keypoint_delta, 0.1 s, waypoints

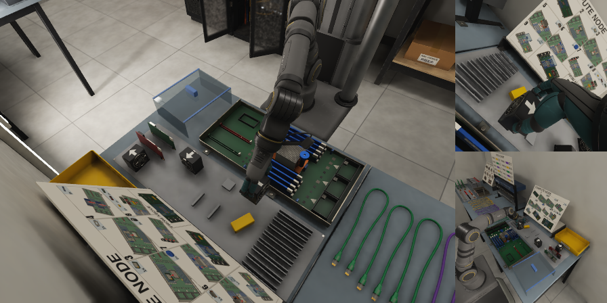R 45 590 311, 0 100 0, -62 0 -78, 54, tips 13 4 105, 18 70 105, 3 70 105. Base. Camera 684, -4 81 58, 100 5 0

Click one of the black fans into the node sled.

R530453510490501487509501511t502534494i499477496m500486497 B500500500
